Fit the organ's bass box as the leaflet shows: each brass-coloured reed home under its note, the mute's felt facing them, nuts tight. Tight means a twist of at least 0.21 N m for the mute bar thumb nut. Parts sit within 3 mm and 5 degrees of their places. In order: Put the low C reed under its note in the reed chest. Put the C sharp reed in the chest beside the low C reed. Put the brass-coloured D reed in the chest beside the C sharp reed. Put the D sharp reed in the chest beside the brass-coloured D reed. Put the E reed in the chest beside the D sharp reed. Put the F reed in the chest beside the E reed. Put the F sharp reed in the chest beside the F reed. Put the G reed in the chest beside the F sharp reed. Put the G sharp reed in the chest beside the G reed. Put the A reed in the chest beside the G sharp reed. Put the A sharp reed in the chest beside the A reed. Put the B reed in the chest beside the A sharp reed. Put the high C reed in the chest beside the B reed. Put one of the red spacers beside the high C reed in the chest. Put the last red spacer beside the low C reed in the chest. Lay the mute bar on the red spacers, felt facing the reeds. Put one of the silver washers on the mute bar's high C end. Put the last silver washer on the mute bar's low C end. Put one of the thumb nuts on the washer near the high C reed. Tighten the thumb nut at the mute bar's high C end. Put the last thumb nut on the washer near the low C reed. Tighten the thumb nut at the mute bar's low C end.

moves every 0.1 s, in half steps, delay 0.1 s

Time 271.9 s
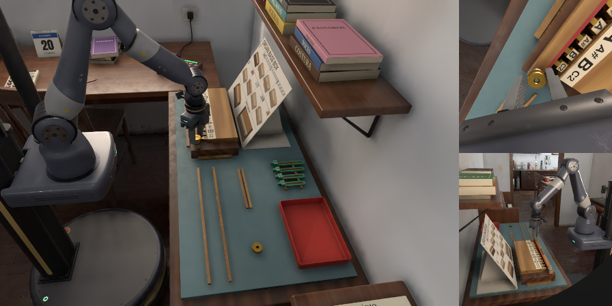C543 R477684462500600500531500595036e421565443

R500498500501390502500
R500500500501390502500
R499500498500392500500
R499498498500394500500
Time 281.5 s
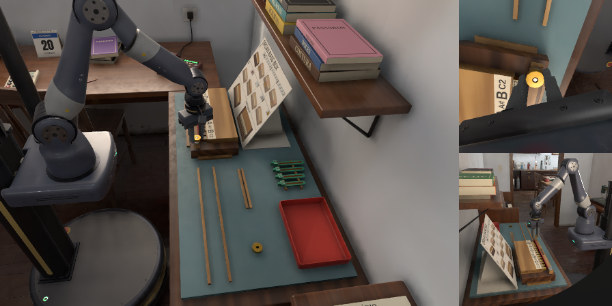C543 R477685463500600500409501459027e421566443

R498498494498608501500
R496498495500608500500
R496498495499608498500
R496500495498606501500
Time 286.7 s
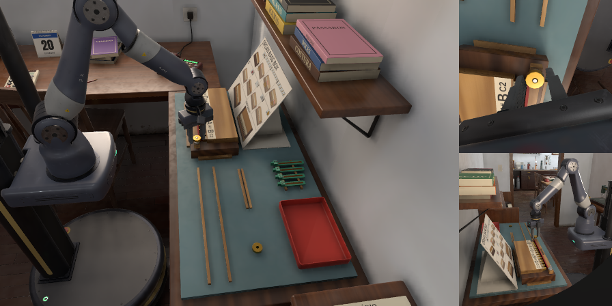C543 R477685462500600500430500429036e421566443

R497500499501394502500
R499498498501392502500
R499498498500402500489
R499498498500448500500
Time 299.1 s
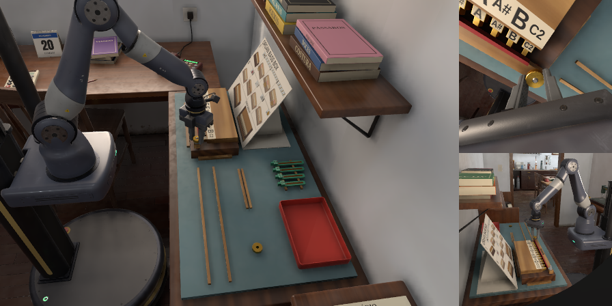C543 R477686462500600500585500448036e422566443

hold
R497496499
R497476497
R501456493502496499500
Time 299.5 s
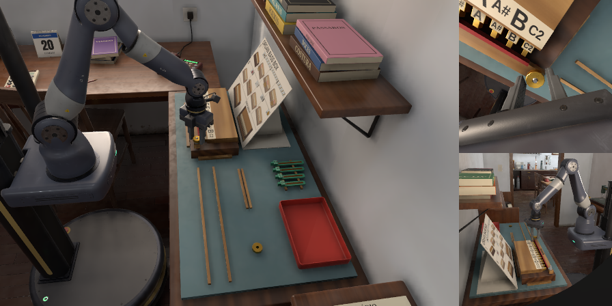C543 R477685462499600500585500448036e421565443

R517462464502478499500
R533480435500458500505
R544492415500444500500
R545498408500438500500
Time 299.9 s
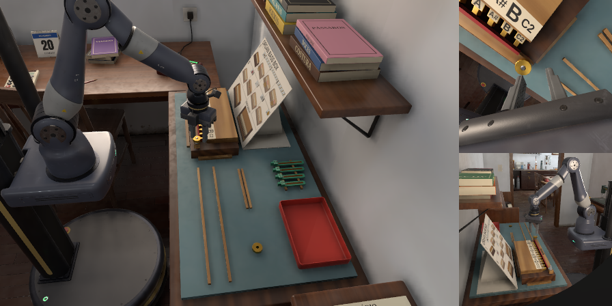C543 R482678453500600501595500468041e421565437

R548500405500436500500
R549500402500436500500
R549500402500436500500
R548498405500436500500
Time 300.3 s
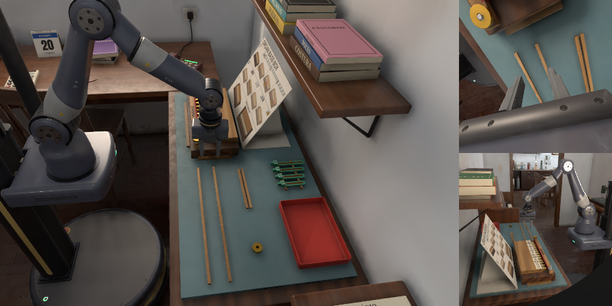C543 R493678432500600501599500516041e428568428

R548500405500434500500
R548500405500436500500
R549500407500436500500
R548500405499436498500
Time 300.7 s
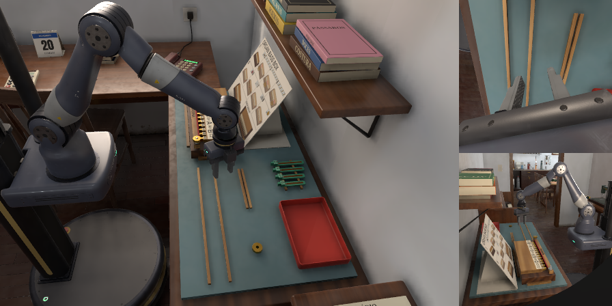C543 R504678411499600501580500561041e436575419

R550500404499434498500
R547500408500430500500
R545502413500422500500
R541506419500418500505
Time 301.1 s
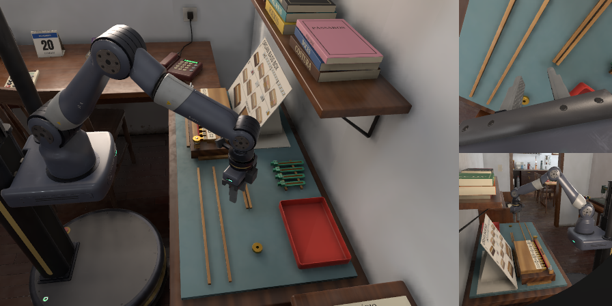C543 R515678390499600501538500592041e443584409

R539510424500422500500
R536516428499436498500
R535530430499464498500
R533542435
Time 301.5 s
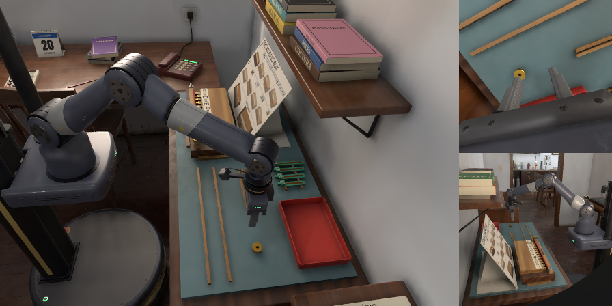C543 R524681373499600500487500599046e451598400

R522546455
R508538479
R500520496
R498506501
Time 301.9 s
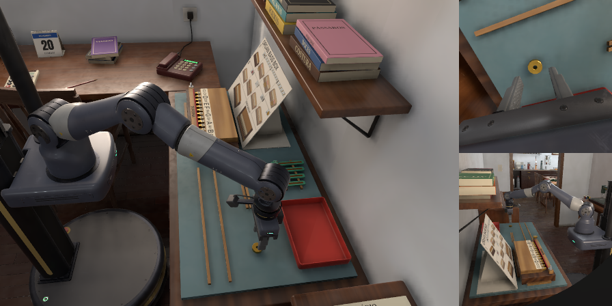C543 R528691365499600500486500599046e454607396

hold
hold
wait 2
R499496503
hold
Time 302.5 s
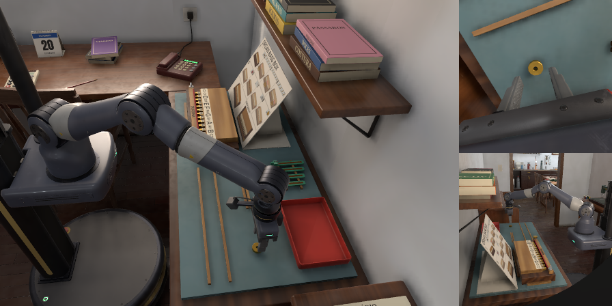C543 R528691365499600500486500599046e454607396

hold
hold
R496520500500498500492
R496540500
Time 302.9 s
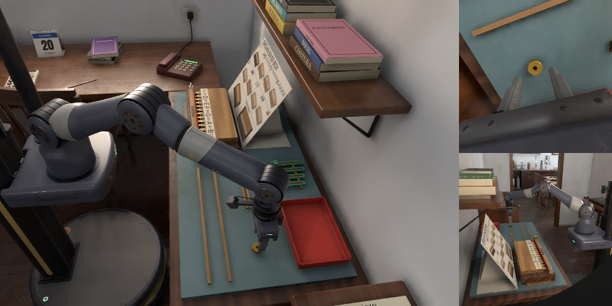C543 R528693365500600500485500599042e455607396

R496546500
R497540499
R498526501
R498512501499500498500
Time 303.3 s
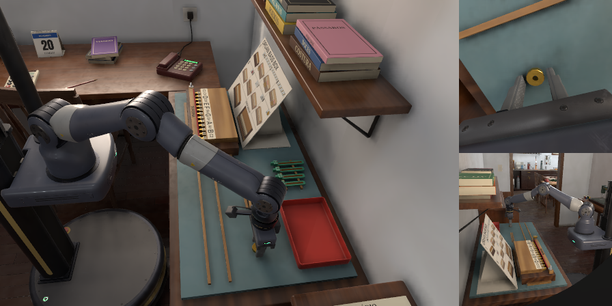C543 R528701365499600500485500599038e456611395

hold
hold
hold
R498498501500500500462
hold
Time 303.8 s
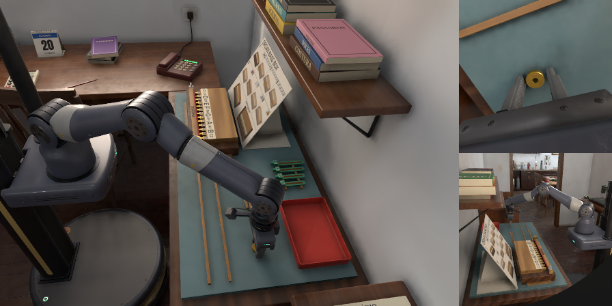C543 R528702365500600500485500599038e456611395

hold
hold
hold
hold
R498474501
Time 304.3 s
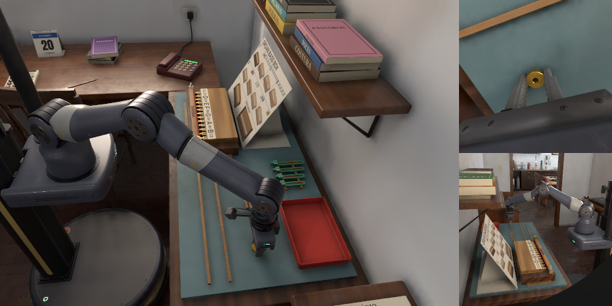C543 R528702365500600500485500599029e456611395

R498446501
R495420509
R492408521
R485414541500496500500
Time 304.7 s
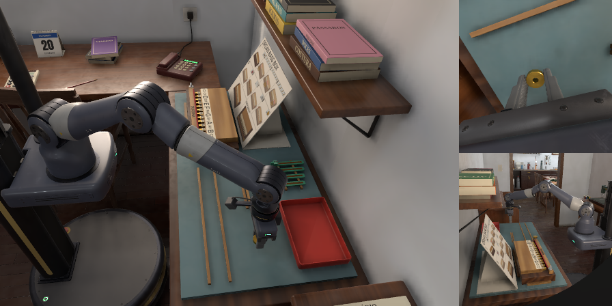C543 R527687367500600500485500599027e453602398

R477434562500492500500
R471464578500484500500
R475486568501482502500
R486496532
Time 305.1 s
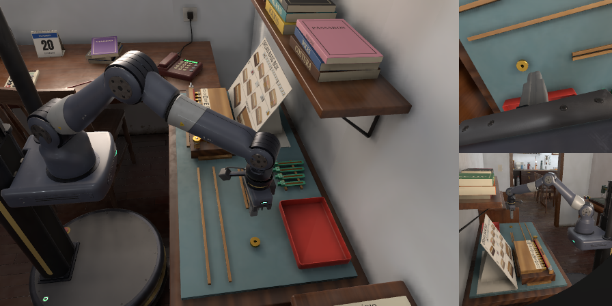C543 R522678382500600499475501597000e447589406

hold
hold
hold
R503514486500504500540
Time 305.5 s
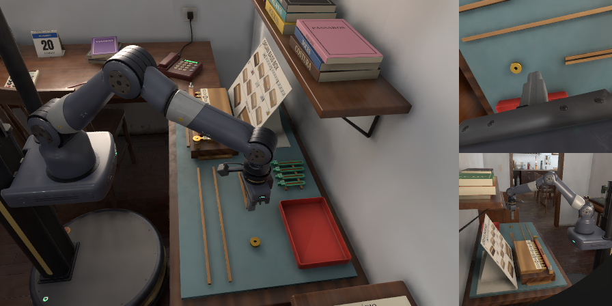C543 R522678382500600500474500597000e447589406

R511530469500508500540
R515544454500512500540
R517550449501514497536
R516544456501510497500
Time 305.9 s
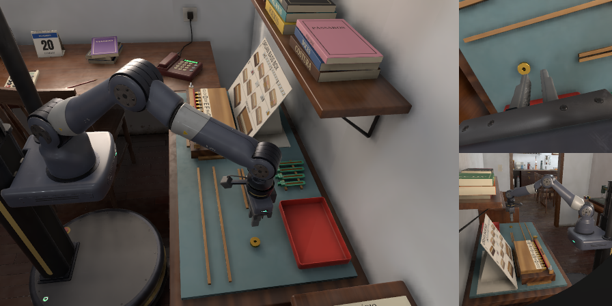C543 R525687374500600500482500598028e451598401

R511528469499506498500
R504514485
R500502496500502500500
hold
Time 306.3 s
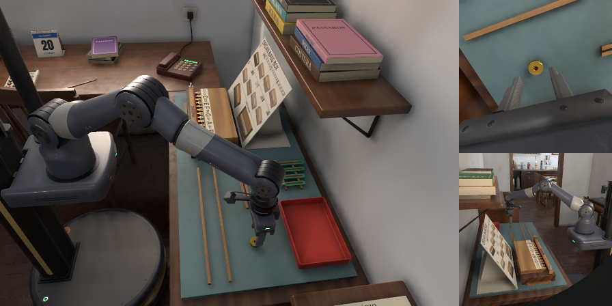C543 R527691369500600500485500599046e453603398

hold
R496520502500500500492
R496540502
R496546502
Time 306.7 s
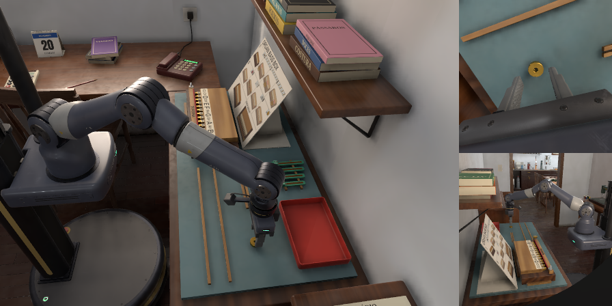C543 R527696369500600500486500599038e454605398

R496540502499500498500
R498526501
R500510500
R498502501
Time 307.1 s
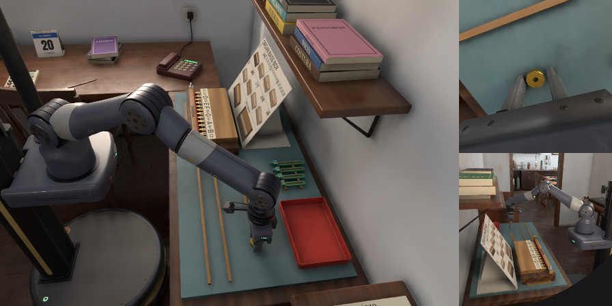C543 R527702369500600500486500599038e455608397

hold
hold
R498498501500500500462
hold
hold
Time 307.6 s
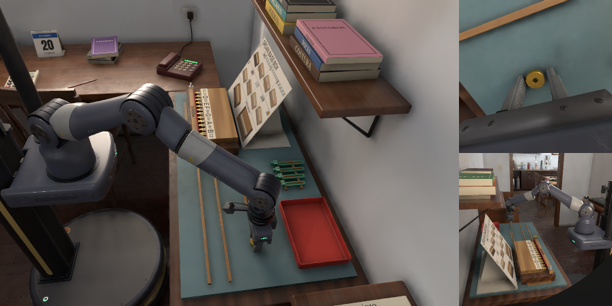C543 R527702370500600500486500599031e455608397

hold
hold
hold
R497476499
R496448502
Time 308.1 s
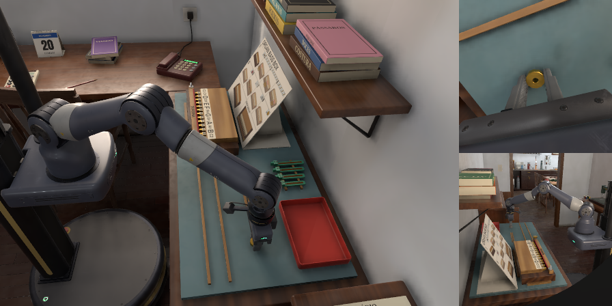C543 R527700370500600500486500599029e455607398

R495422509
R494410520
R486414539498496501500
R478434560498492501500
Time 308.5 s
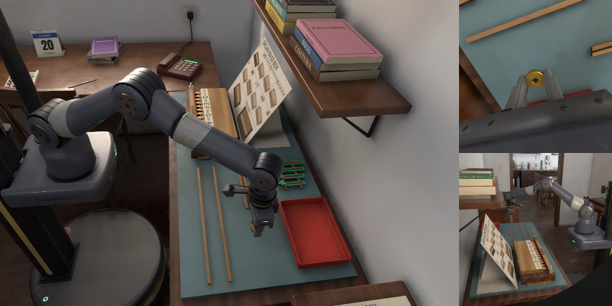C543 R525683374500600500484500599029e450596402

R472460576500484500500
R470482585502476499500
R466494593501476502500
R464496597501478502500
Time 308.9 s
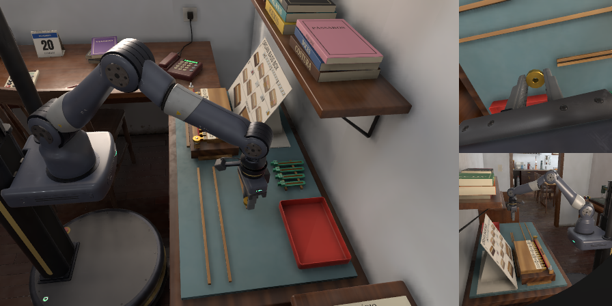C543 R519678393500600499470501595029e444584411

R463498601500480500500
R463498601500480500500
R463498601502480499500
R464498598502480499500
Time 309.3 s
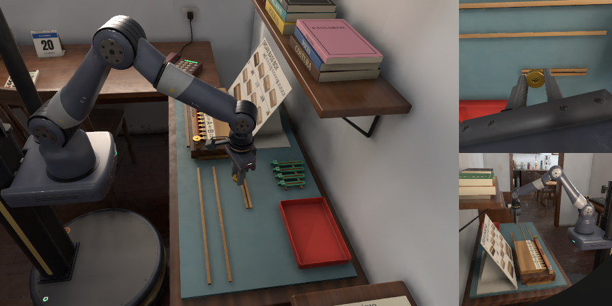C543 R511678415501600499456501590029e438577422

R463498601501480502500
R463498601501480502500
R465498596500480500500
R464498598502480499500
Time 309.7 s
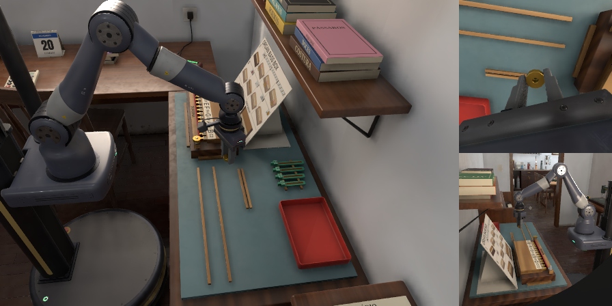C543 R503678437500600499442501582029e433572432

R464498598502480499500
R463498601500480500500
R464498598501480502500
R464498598503480501500
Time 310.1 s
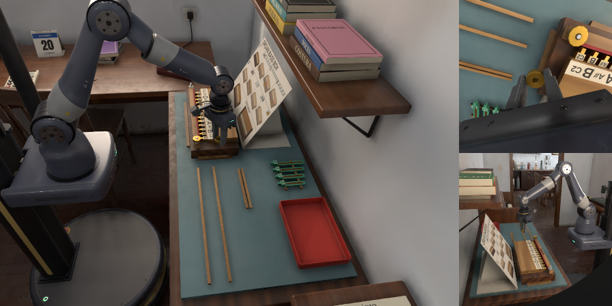C543 R496678459500600499430501572029e429570442

R465498600502478499500
R464498598500480500500
R464500598500480500500
R464500598502480499500
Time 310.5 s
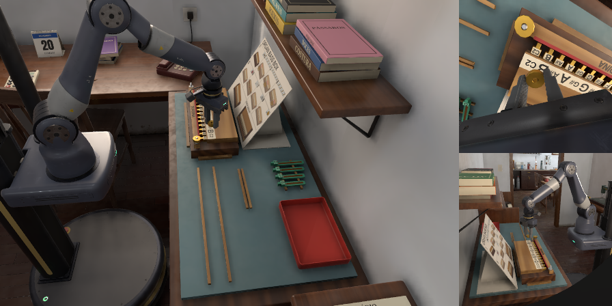C543 R488678482501600499420501560029e426571452

R464498598503480501500
R464498598501480502500
R467498599500480500500
R464500598502480499500
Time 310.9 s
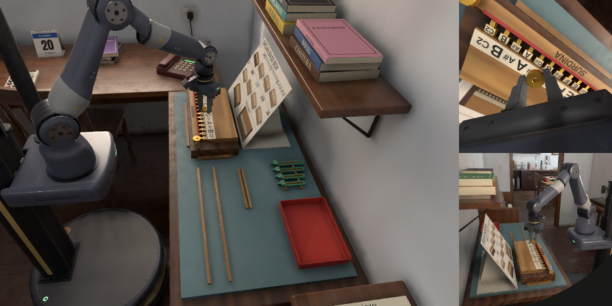C543 R480678504500600499412501547029e423573462

R465500596502480499500
R464498598500480500500
R466498598501480502500
R464498598503480501500
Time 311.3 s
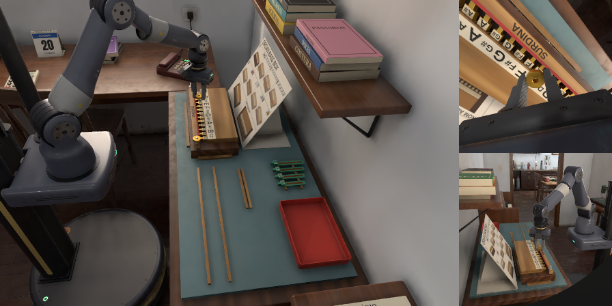C543 R472678526500600499405500533029e421578473

R464498598502480499500
R467498595502480499500
R468500588500478500500
R473500573500480500500
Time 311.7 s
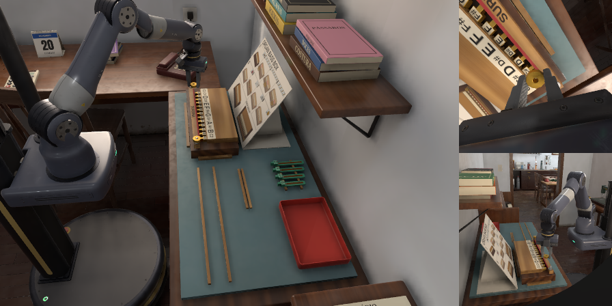C543 R464678549500600499401500515028e419586485

R480502554502488499500
R486504539
R493504518
hold
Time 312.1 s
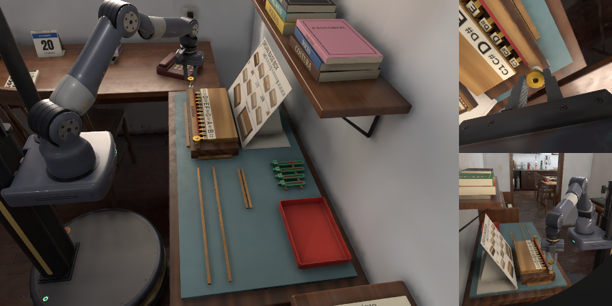C543 R462679557501600500401501512028e418591490

hold
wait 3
R500498496
hold
hold
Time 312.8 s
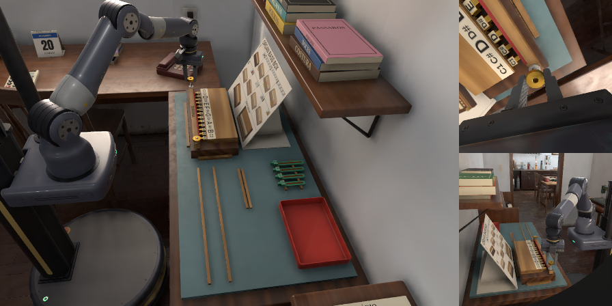C543 R462679556501600500401501512028e418591490

hold
R498500496
R497504497
R497506499
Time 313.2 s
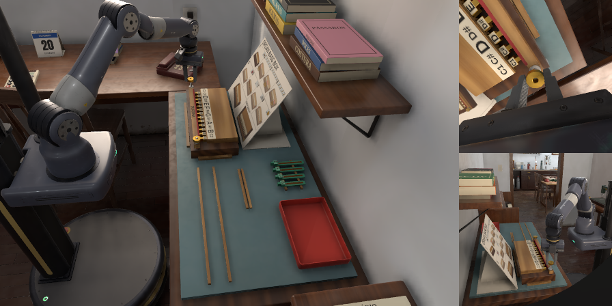C543 R462680556501600500401501512028e418591490

R499504498
R499504498
R499506498
R499506498
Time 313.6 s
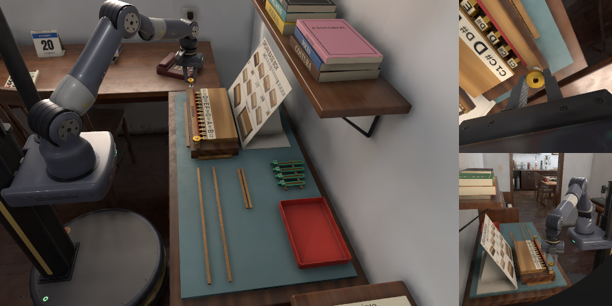C543 R462681556501600500401501512028e419592490

R498508496
R498508496
R498510496
R498506496
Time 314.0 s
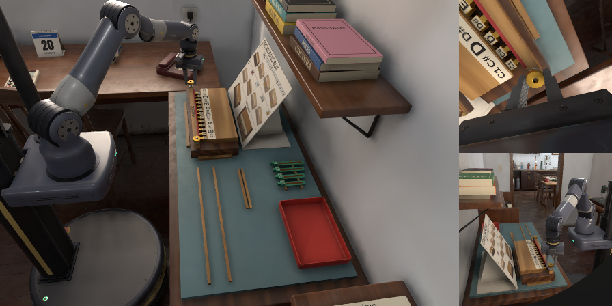C543 R462684556501600501401501512028e419592491

R497502497
hold
hold
R499498498
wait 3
R497498499500510500505
R497500497500528500500
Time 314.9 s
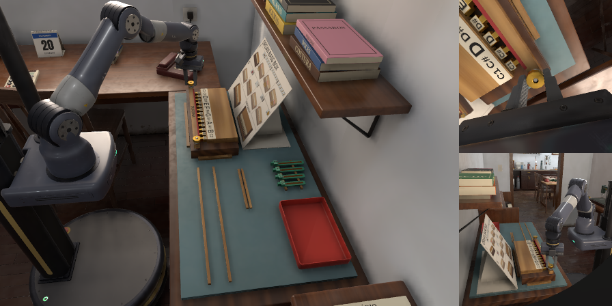C543 R462684556501600500401501513028e419593491

R497500497500562500500
R497500497500592500500
R497500497500604500500
R497500497502608499500
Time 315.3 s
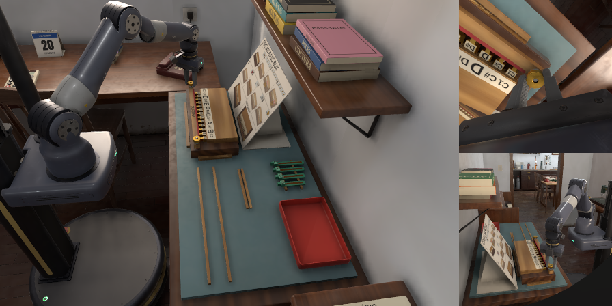C543 R462684556500600500421500561027e419593491

R497500497502610499500
R498500496500608500500
R498500496500606500500
R498500496500608500500
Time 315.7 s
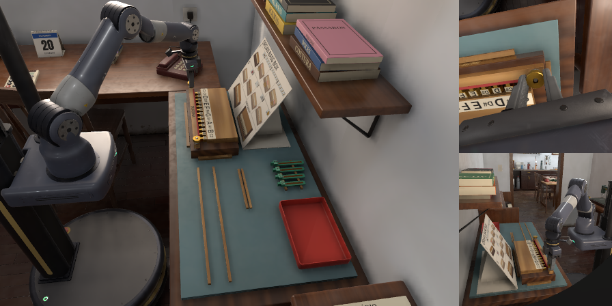C543 R462684556500600500491500600027e419593491

R497500497500608500500
R497500497499610498500
R498500496499608498500
R498500496500608500500
